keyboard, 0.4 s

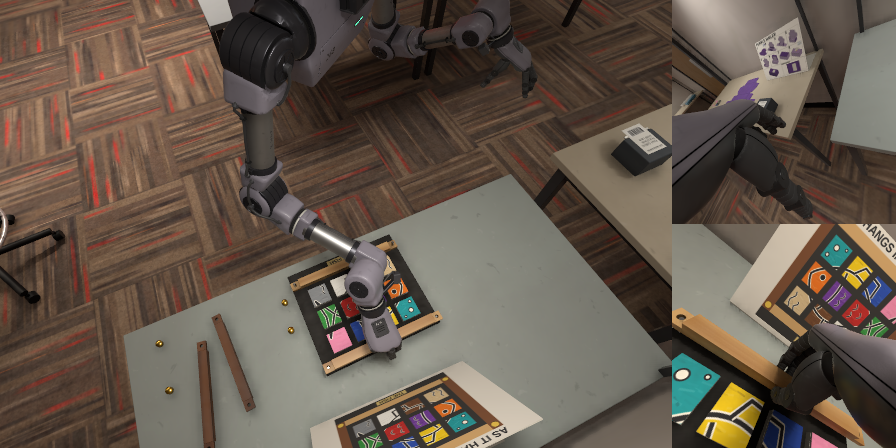R 84 976 207, 1 100 1, 41 0 -91, 19, tips 14 30 124, 22 63 125, 5 63 125, -12 43 56, -28 41 51. L 451 754 862, 0 100 0, -94 0 34, 96, tips 15 12 123, 26 -105 124, 5 -106 125, -16 -106 122, -40 -102 103. Base. Camera 1031, -4 87 49, 100 5 0

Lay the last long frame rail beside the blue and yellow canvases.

R> f6 x15
